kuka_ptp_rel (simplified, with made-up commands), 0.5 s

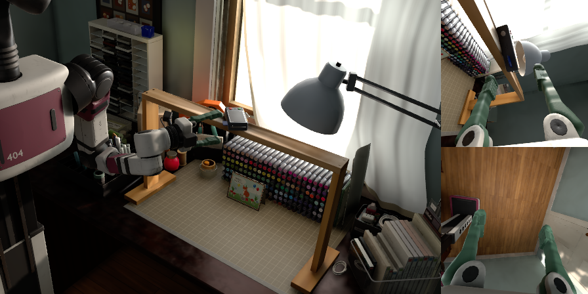R joints 31 126 84 -69 112 1, 289 -441 692, 20 -23 -95, -9 -97 22, 100. L joints -19 11 131 -69 -70 -24, 291 462 425, 41 91 -1, 1 1 100, 70. Torso joints 908. Camera 919 -517 1053, -45 73 -51, 83 56 7

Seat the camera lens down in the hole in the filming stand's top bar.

R: PTP_REL {A1 -0.18, A2 0.32, A3 0.16, A4 0.34, A5 -0.22, A6 0.14}
L: PTP_REL {A1 -0.30, A2 -7.22, A3 3.57, A4 -3.20, A5 3.70, A6 -5.08}
